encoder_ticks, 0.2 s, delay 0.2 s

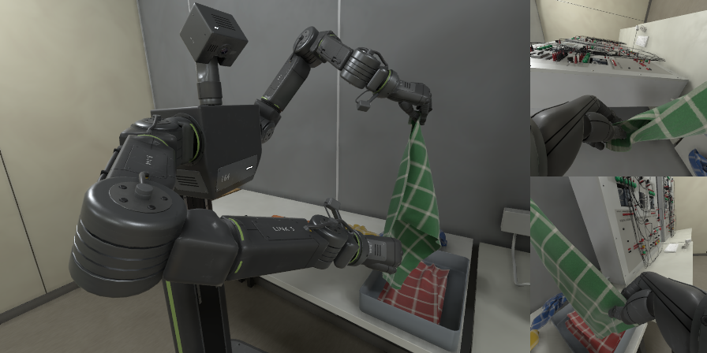R joints 77 50 -106 113 3 -16 140, 502 -27 242, -4 82 -57, 100 8 5, 0, tips 14 36 105, 18 44 106, 4 39 106, -11 39 102, -23 40 92. L joints 149 21 -138 110 77 -70 59, 553 185 500, 19 64 -74, -98 14 -13, 0, tips 12 -40 104, 18 -48 107, 2 -40 107, -11 -38 102, -23 -40 91. Torso joints 812. Base. Camera 527 -567 547, -47 84 -25, 88 47 -6
2925,2614,845,3335,2080,1864,3639,0,14,36,105,18,44,106,4,39,106,-11,39,102,-23,40,92,3749,2283,479,3296,2920,1246,2724,0,12,-40,104,18,-48,107,2,-40,107,-11,-38,102,-23,-40,91,812,0,0,2048

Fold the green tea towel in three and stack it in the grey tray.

3275,2615,562,3415,2255,1828,3555,0,17,66,88,16,25,97,4,30,101,-11,39,102,-23,41,92,3720,2388,496,3325,2912,1282,2768,0,17,-70,88,16,-27,98,5,-29,100,-11,-38,102,-23,-40,92,812,0,0,2048
